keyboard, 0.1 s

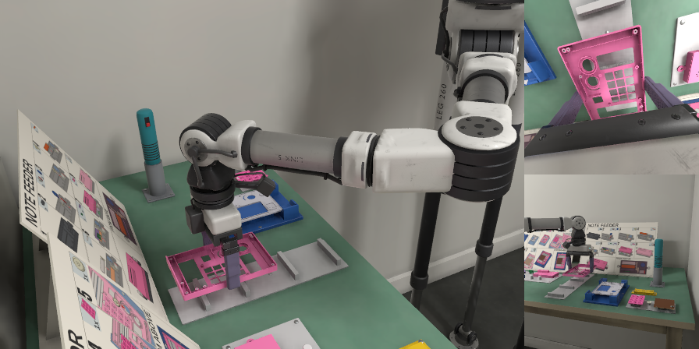R -94 523 654, 0 100 0, 41 0 -91, 107. Base. Camera 581, -2 48 88, 100 5 0

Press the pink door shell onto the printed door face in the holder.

> d4 r1 w20 x9
